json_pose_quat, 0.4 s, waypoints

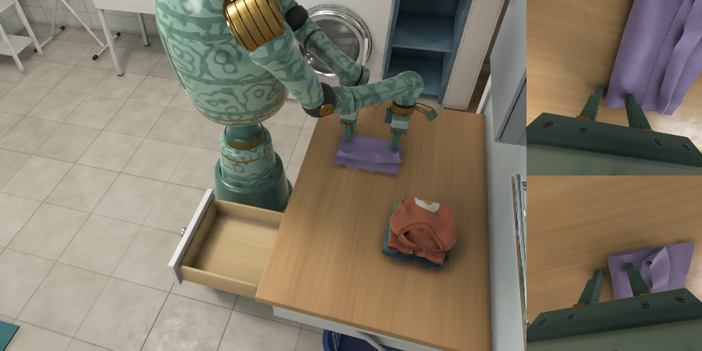R 459 -141 817, -4 -4 -100, -46 -89 5, 42. L 330 -70 819, -3 -6 -100, -46 -89 7, 41. Base. Camera -77 -1085 1790, 8 68 -73, 98 -18 -6
{"right": {"position": [0.459, -0.141, 0.817], "rotation": [0.023, 0.971, -0.236, -0.013], "gripper": 0.042}, "left": {"position": [0.330, -0.070, 0.819], "rotation": [0.033, 0.971, -0.235, -0.005], "gripper": 0.041}, "base": [0.000, 0.000, 0.000]}

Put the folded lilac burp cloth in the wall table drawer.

{"right": {"position": [0.459, -0.141, 0.816], "rotation": [0.017, 0.972, -0.236, -0.011]}, "left": {"position": [0.330, -0.069, 0.817]}, "base": [0.000, 0.000, 0.001]}
